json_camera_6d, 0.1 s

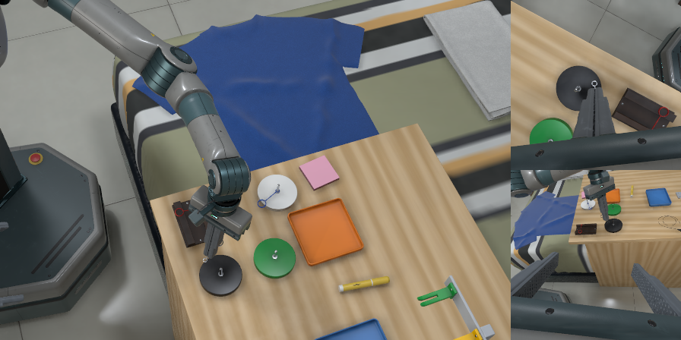R -456 171 1291, 62 2 79, 29 92 -25, 128. L -101 183 1592, -19 66 73, -83 -50 23, 0. Camera 1539, 6 -51 -86
{"right": {"position": [-0.456, 0.171, 1.291], "rotation": [0.733, -0.380, -0.564, 0.288, 0.925, -0.248], "gripper": 0.128}, "left": {"position": [-0.101, 0.183, 1.592], "rotation": [-0.516, 0.566, -0.643, -0.835, -0.500, 0.230], "gripper": 0.000}}

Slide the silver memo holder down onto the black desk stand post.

{"right": {"position": [-0.456, 0.171, 1.291], "rotation": [0.733, -0.381, -0.564, 0.288, 0.924, -0.250], "gripper": 0.128}, "left": {"position": [-0.083, 0.190, 1.591], "rotation": [-0.355, 0.659, -0.663, -0.924, -0.353, 0.144], "gripper": 0.000}}
